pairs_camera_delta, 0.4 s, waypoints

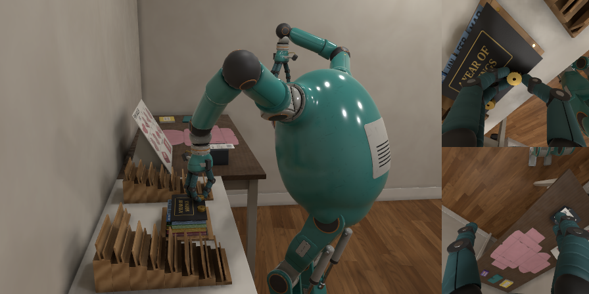R 291 -320 1843, -1 96 29, -64 22 -74, 126, tips 0 -75 146, 12 74 147, -12 74 147. L -66 158 1231, -1 96 29, 72 -19 67, 18, tips 0 18 145, 12 -17 146, -12 -17 146. Base. Camera 576, 1 -96 -28

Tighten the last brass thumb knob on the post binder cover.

R: position x=+1 y=+1 z=+0 rotation rx=-0.4 ry=+0.1 rz=-0.1 | L: position x=+0 y=+1 z=-2 rotation rx=-0.5 ry=+49.3 rz=+14.9 grip=-14 thumb thumb_x=+0 thumb_y=-7 thumb_z=-2 index index_x=+0 index_y=+6 index_z=-2 middle middle_x=+0 middle_y=+6 middle_z=-2 | base forward=+0 left=+0 turn_left=+0.0
